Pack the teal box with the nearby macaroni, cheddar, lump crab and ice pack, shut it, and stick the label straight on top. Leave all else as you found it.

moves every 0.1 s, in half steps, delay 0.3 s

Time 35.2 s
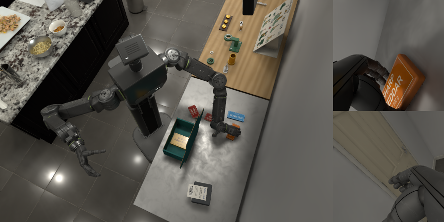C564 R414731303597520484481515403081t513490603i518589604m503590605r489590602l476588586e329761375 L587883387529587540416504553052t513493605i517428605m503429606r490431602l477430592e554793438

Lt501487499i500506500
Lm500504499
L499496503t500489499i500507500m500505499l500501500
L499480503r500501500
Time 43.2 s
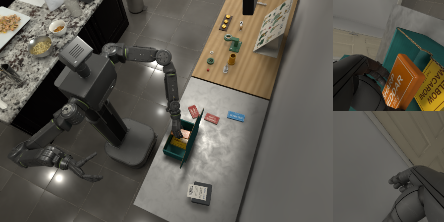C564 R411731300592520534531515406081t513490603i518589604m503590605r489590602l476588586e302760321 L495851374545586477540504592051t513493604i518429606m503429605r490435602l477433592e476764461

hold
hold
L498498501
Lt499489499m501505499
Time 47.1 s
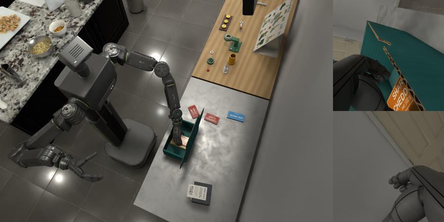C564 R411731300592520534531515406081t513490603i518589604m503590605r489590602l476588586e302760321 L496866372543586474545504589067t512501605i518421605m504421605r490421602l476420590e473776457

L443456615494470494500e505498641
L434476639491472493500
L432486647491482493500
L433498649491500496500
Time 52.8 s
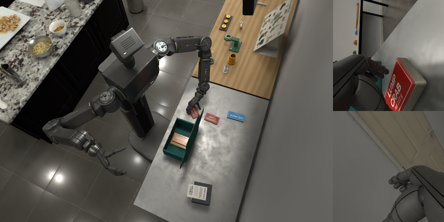C564 R439731305597520509506515401081t513490603i518589604m503590605r489590602l476588586e338760353 L521881430514581444595505531081t512508604i518413605m504413605r489413602l476414587e535785503

hold
Lt501495501i500502500m500503500r500503500l500502501
Lt501489501i500507500m500508500r500508500l500506503
Lt500486501i500511500m500512500r500512500l500509504
Lt500488500i500511500m500512500r500512500
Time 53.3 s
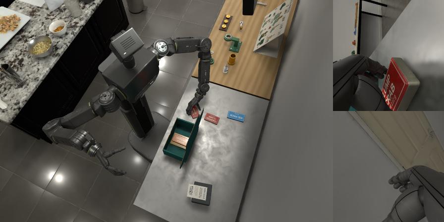C564 R439731305597520509506515401081t513490603i518589604m503590605r489590602l476588586e338760353 L521882430514582445595504531080t512507604i518414605m504414605r489413602l476414587e535786502

Lt500490500i500511500m500512500r500512500l501508502
Lt500498500i500502500m500501500r500506500l501506501
Lt500493500i500502500m500500499
Lt500487499i500503500m500500499
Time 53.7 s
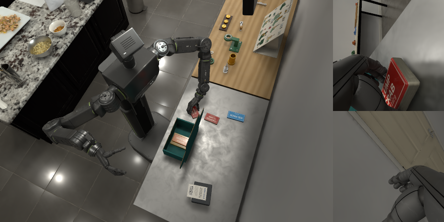C564 R439731305597520509506515401081t513490603i518589604m503590605r489590602l476588586e338760353 L521882430514582445595504531055t513494605i518426605m504426606r490427602l477424591e535786502

Li500504500
Li500507500m500505500r500501500l500502500
L498496501i500509500m500507500r500502500l500503500
L498480501t500490499
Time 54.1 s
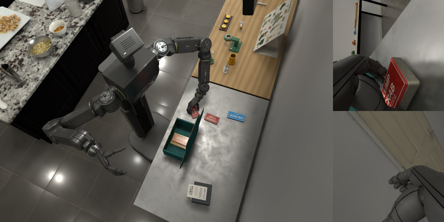C564 R439731305597520509506515401081t513490603i518589604m503590605r489590602l476588586e338760353 L521882430514582445595504531054t513492605i518425605m504425605r490430602l477428591e535786502

L499462503t500489499
L499440503
L499430503
L498432501
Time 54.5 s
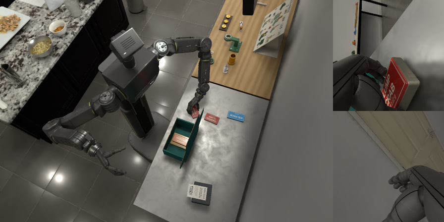C564 R439731305597520509506515401081t513490603i518589604m503590605r489590602l476588586e338760353 L521881430515582445595504531054t513493604i518427605m504426605r490432602l477431592e536786502

L498446501
L498466501
hold
hold
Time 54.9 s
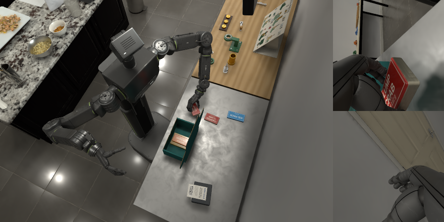C564 R439731305597520509506515401081t513490603i518589604m503590605r489590602l476588586e338760353 L521870430515582445595504531054t513493604i518427605m504427605r490432602l477431592e537778506

hold
hold
L488478491498490504500
L472456477495478508500
L455428455492466510500
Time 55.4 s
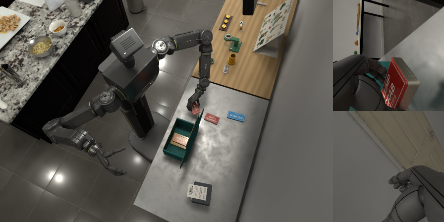C564 R439731305597520509506515401081t513490603i518589604m503590605r489590602l476588586e338760353 L521868430514582445595504531054t513493604i518427605m504427605r490432602l477431592e537776507

L443414436491460512500
L432408417492462510500
L427414401495464508500
L424444392499460498500e536518395
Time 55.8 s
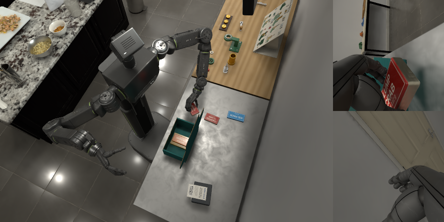C564 R439731305597520509506515401081t513490603i518589604m503590605r489590602l476588586e338760353 L516858423520581445589510545054t513493604i518427605m504427605r490432602l477431592e536773510

L426478383505452492500e531552361
L434504374508446490500e517578329
L444514363508444493500e498586313
L453512363505448497500e481574318
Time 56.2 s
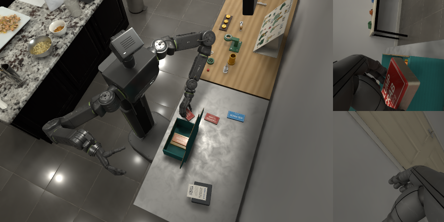C564 R439731305597520509506515401081t513490603i518589604m503590605r489590602l476588586e338760353 L505848406531581450575511565054t513493604i518427605m504427605r490432602l477431592e542774495

L459506371503456498500
L466500395502466499500
L474498420502476499500
L484498454500484500500
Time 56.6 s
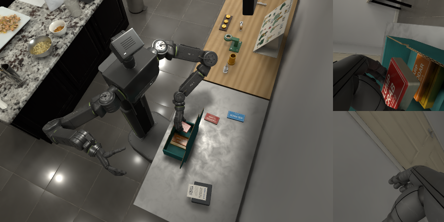C564 R439731304597520509506515401081t513490603i518589604m503590605r489590602l476588586e338760352 L499850386545582464555506583054t513493604i518427605m504427605r490432602l477431592e543784472

L494498478
hold
hold
hold
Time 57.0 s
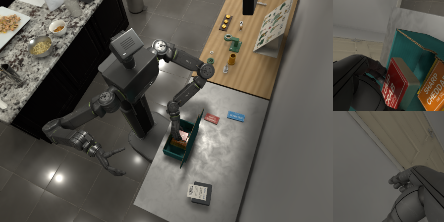C564 R438731304597520509506515401081t513490603i518589604m503590605r489590602l476588586e338760353 L495850373550582472543504590054t513493604i518427605m504427605r490432602l477431592e537791453

hold
L501520502500504500500
L502544503
L502570503500504500500e485530502
L502580503
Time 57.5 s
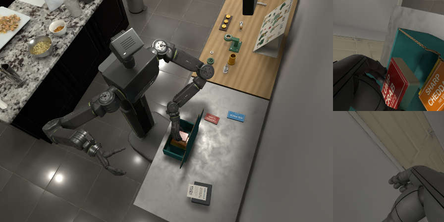C564 R438731304597520509506515401081t513490603i518589604m503590605r489590602l476588586e338760353 L495850373550582472543505590054t513493604i518427605m504427605r490432602l477431592e537791453

L502580503
L500570504
L499554503
L499538503
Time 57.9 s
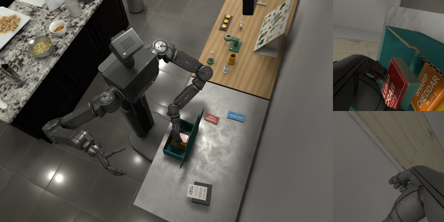C564 R438731304597520509506515401081t513490603i518589604m503590605r489590602l476588586e338760353 L496860372550582471544504590054t513493604i518427605m504427605r490432602l477431592e535795454

L499522503
hold
hold
Lt501487500i499507500m500504500
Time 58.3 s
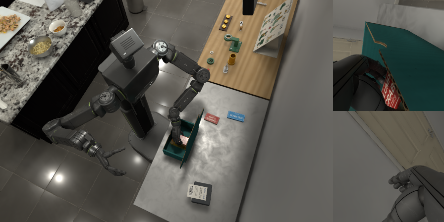C564 R438731304597520509506515401081t513490603i518589604m503590605r489590602l476588586e338760353 L496871372550582471544504589054t513493604i518427605m504427605r490432602l477431592e531802454

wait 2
Lt501494500i500503500m500502500
Lt500500499i501500500m500501500
Lt500501500i501499500m500499500r500499500l500499500
Lt500502500i500498500m500498500r500498500l500498500
Lt500502500i500498500m500497500r500497500l500497500
Lt500503500i500497500m500497500r500496500l500496500
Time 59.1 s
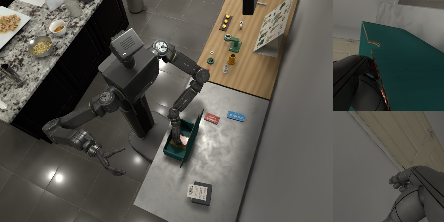C564 R438731304597520509506515401081t513490603i518589604m503590605r489590602l476588586e338760353 L496872372550582471544504589057t512495604i518425605m503425605r490432602l477430592e531802455

Lt501507500i500495500m500495500r500489500l500493499
Ll500493498
Lr500492500
Lt500501500l500496499
hold
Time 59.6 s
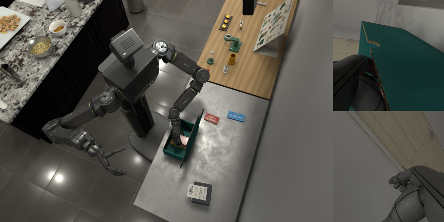C564 R438731304597520509506515401081t513490603i518589604m503590605r489590602l476588586e338760353 L496872373550582471544504589066t512500605i517421605m503421605r489424602l477424591e531802455

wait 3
L499488503
L499466503
L499434503e524460493
L502404503
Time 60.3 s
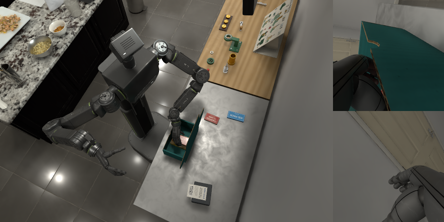C564 R438731304597520509506515401081t513490603i518589604m503590605r489590602l476588586e338760353 L496872373550582471544504589070t513502605i517420605m503420605r489419602l477419589e531802455

L508394521
L517402555497498499500
L530428594493496500500e541458592
L542454626491492501500e535468633
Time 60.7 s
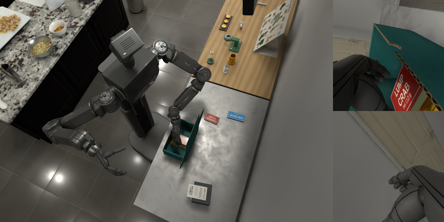C564 R438731304597520509506515401081t513490603i518589604m503590605r489590602l476588586e338760353 L496863373550582471544505589070t513502605i517420605m503419605r489419602l477419589e534797454

L552474643489490502500e520472660
L557486652490488503500e504470679
L565492650492484502500e486462685
L572500645492480502500e471452682
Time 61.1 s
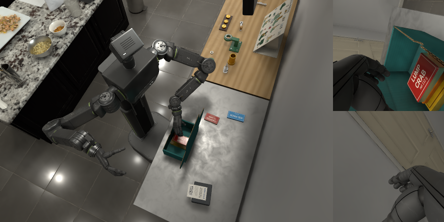C564 R438731304597520509507515401081t513490603i518589604m503590605r489590602l476588586e338760353 L500849387550581469542508590070t513502605i517420605m503419605r489419602l477419589e541788473

L584506634495476503500
L598512623496470505500
L615514604500466507500
L630514586502462508500
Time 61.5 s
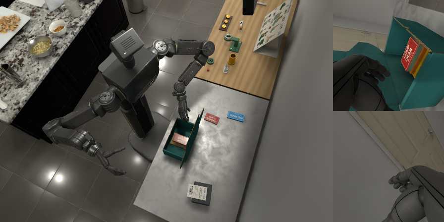C564 R438731305597520509507515401081t513490603i518589604m503590605r489590602l476588586e338760353 L511847411552580470534514593070t513502605i517420605m503419605r489419602l477419589e537781504

L641510565507462508500
L650502548509464507500
L655494534508470505500
L657488526508476502500
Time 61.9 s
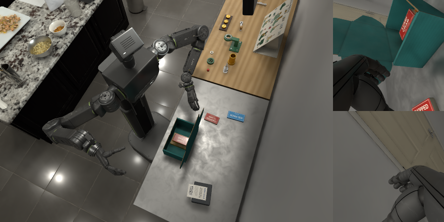C564 R438731305597520509506515401081t513490603i518589604m503590605r489590602l476588586e338760353 L527849427553582478518515597070t513502605i517420605m503419605r489419602l477419589e531774518

L657488514507484500500e516480484
L657490502508494498500
L650504483508510493500
L640524461507528489500
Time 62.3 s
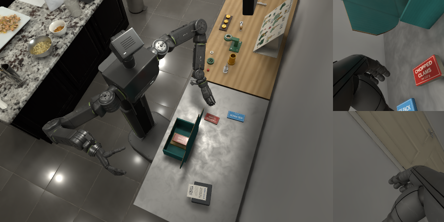C564 R439731305597520509506515401081t513490603i518589604m503590605r489590602l476588586e338760353 L552850435553584491499511599070t513502605i517420605m503419605r489419602l477419589e529769522

L616548441504544484500
L584570427501554483500
L551578430500552484500
L526572443499544487500
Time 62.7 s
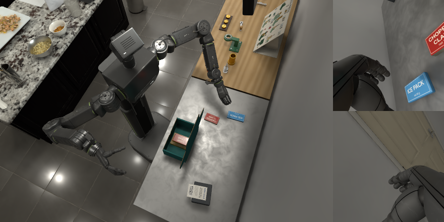C564 R439731305597520509506515401081t513490603i518589604m503590605r489590602l476588586e338760352 L581851433555583492505506600070t513502605i517420605m503419605r489419602l477419589e536769510

L511552463499530491500
L502528480
hold
L497502499499502498500
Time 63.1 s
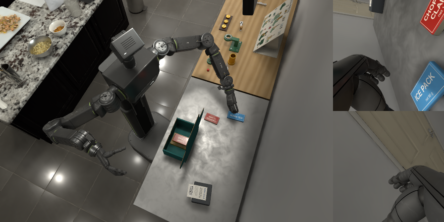C564 R439731305597520509506515401081t513490603i518589604m503590605r489590602l476588586e338760353 L591862422557578476533504594070t513502605i517420605m503419605r489419602l477419589e538784498

hold
hold
L498500501
L500504500t500503500i500497500m500497500r500497500l500497499
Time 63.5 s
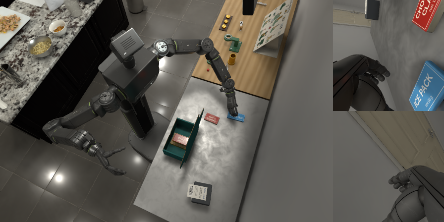C564 R439731305597520509506515401081t513490603i518589604m503590605r489590602l476588586e338760353 L591865420557577473538504593070t513502605i517420605m503419605r489419602l477419589e538786497

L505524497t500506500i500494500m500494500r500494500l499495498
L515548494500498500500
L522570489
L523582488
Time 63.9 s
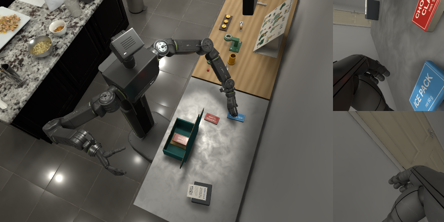C564 R439731305597520509506515401081t513490603i518589604m503590605r489590602l476588586e338760353 L592866420557577473538504592076t512505605i517416605m503417606r489416602l477416588e538787496

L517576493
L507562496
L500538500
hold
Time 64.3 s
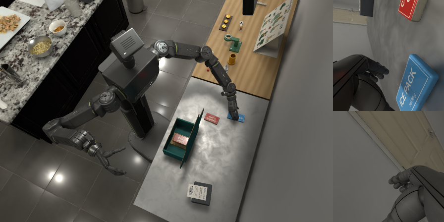C564 R439731305597520509506515401081t513490603i518589604m503590605r489590602l476588586e338760353 L596878418557577473537504593081t513508604i517414605m503414605r489413602l476414587e535798486

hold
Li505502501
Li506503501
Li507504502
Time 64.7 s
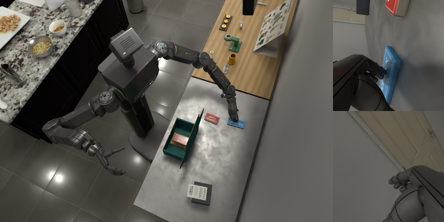C564 R438731305598520509506515401081t513490603i518589604m503590605r489590602l476588586e338760353 L595882418558577473537506593081t513508604i513411604m503414605r489413602l476414587e533801481

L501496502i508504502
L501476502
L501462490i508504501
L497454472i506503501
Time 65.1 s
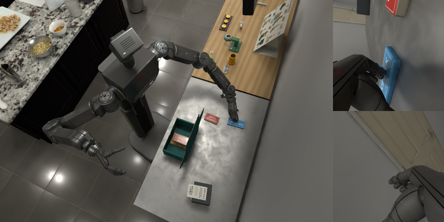C564 R438731305597520509506515401081t513490603i518589604m503590605r489590602l476588586e338760353 L595882418557577472537506593081t513508604i514412604m503414605r489413602l476414587e533801482

L493460449500498500500i500499500
L487478431500498500500i497497499
L489502434i496498499
L493524453
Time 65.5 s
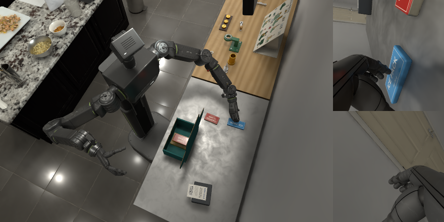C564 R439731305597520509506515401081t513490603i518589604m503590605r489590602l476588586e338760353 L596876414558577474537504593081t513508604i522416606m503414605r489413602l476414587e536796484

L497538479
L499544494
L497536502
L499522503
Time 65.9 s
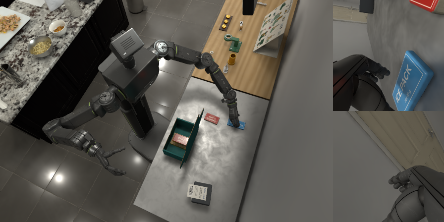C564 R439731304597520509506515401081t513490603i518589604m503590605r489590602l476588586e338760353 L595878404558577474536504593080t513508604i518417606m503414605r489413602l476414587e536799476

hold
Li500496499
Li500496499
Li500496499
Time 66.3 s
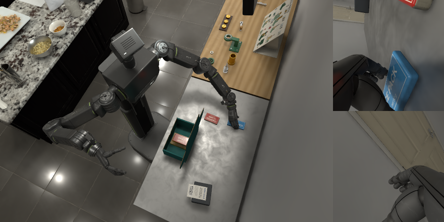C564 R439731305597520509506515401081t513490603i518589604m503590605r489590602l476588586e338760353 L595883404558577474536505593080t513508604i518417606m503414605r489413602l476414587e533802472

L498498501t500496501i500500499m500502500r500502500
Lt500490500i500507500m500508500r500508500l501503502
Lt500487500i500512500m500512500r500511500l501506503
Lt500489500i500513500m500512500r500511500l501507503
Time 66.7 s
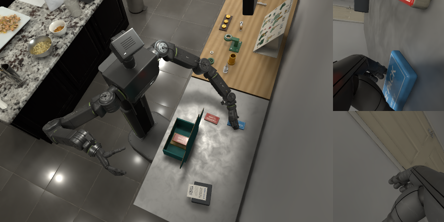C564 R439731305597520509506515401081t513490603i518589604m503590605r489590602l476588586e338760353 L595883404558577474536504593081t513507604i518413605m503414605r489413602l476414587e533803471

Lt500490500i500512500m500512500r500511500l500510503
Lt500497500i500502500m500501500r500506500l500508502
Lt500492500i500501501
Lt501487499i500503500m500499499
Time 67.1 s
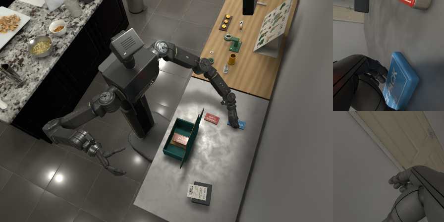C564 R438731305597520509506515401081t513490603i518589604m503590605r489590602l476588586e338760353 L595883404558577474536504593057t513495605i517426605m503426605r489425602l477421590e533803471

Li500505500
Li500509499m500505499r500502500l500502500
L499496503t500490499i500511500m501506500r500503500l500504500
L499480503r500503500
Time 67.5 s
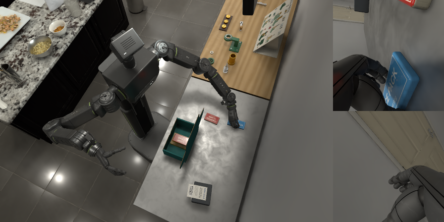C564 R439731305597520509506515401081t513490603i518589604m503590605r489590602l476588586e338760353 L595883404558577474536504593054t513492605i518425605m503425605r490429602l477427592e533803471

L499460503t500488499
L499440503
L498428504
L498432504
L498444504
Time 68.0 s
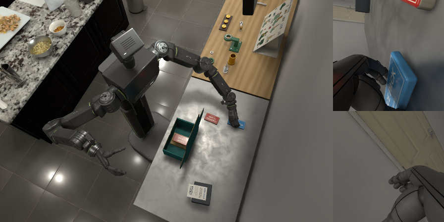C564 R439731304597520509506515401081t513490603i518589604m503590605r489590602l476588586e338760353 L595879404558577474536504593052t513492604i519426605m504429605r490432602l477431592e536799476

L498466501
hold
hold
hold
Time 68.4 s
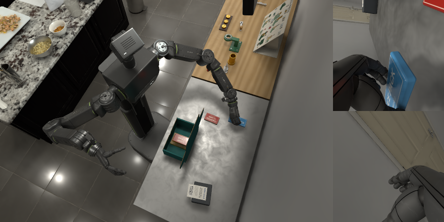C564 R439731305597520509506515401081t513490603i518589604m503590605r489590602l476588586e338760353 L594870405558577474536504593052t513492604i519426605m504429605r490432602l477431592e539792481

hold
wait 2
L482484517
L464470533
L442452555497502499500
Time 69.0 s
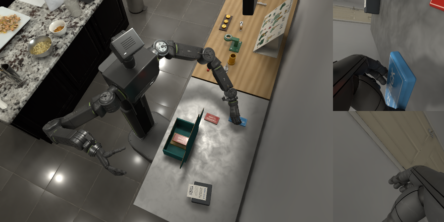C564 R439731305597520509506515401081t513490603i518589604m503590605r489590602l476588586e338760353 L595868405558577474536504593052t513492604i519426605m504429605r490432602l477431592e540790482

L424440573496504500500
L412432587494506501500t502488499i498510500m500502500
L403432595495506503500
L395450602493508504500
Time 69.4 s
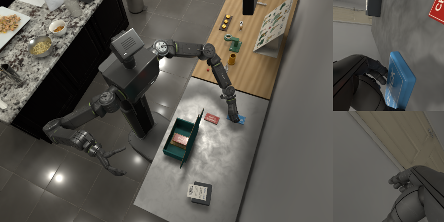C564 R439731304597520509506515401081t513490603i518589604m503590605r489590602l476588586e338760353 L589863410558577474536505593052t513492604i519426605m504429605r490432602l477431592e539784495

L393472603492508507500
L398506591492510510500
L404536573489512513500e440520568
L398544551489512513500e450524548
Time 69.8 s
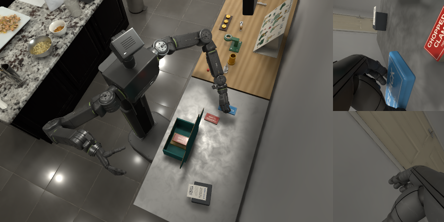C564 R439731305597520509506515401081t513490603i518589604m503590605r489590602l476588586e338760353 L575854423557577470539507592052t514492604i518426605m503429605r490432602l477431592e535777511

L380530529489508513500t499488499
L363500509491506512500
L354474493494504510500
L355452479
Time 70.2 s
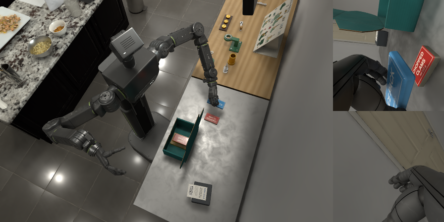C564 R438731305597520509506515401081t513490603i518589604m503590605r489590602l476588586e338760352 L557857435550578462544515589052t514492604i517426605m503429605r490432602l477431592e524779524

L360440467500500504500
L368438453503498501500
L374440437503498498500
L387450418504496495500
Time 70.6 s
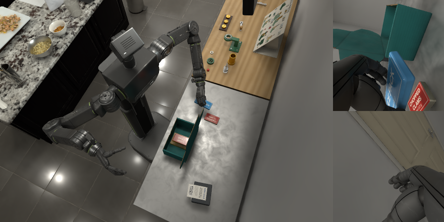C564 R439731305597520509506515401081t513490603i518589604m503590605r489590602l476588586e338760353 L531854433544579458545521587052t513492604i517426605m503429605r490432602l477431592e513782532

L396460399506496494500
L411476381506496494500
L423492366508496493500
L439508357508496490500
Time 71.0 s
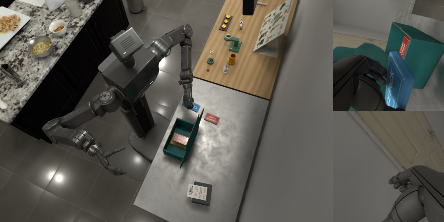C564 R438731305597520509506515401081t513490603i518589604m503590605r489590602l476588586e338760353 L511845422546580461543518588052t513492604i517426605m503429605r490432602l477431592e504799529

L453520354508496490500
L465526358508496490500
L473530367507496491500
L481530390505496492500
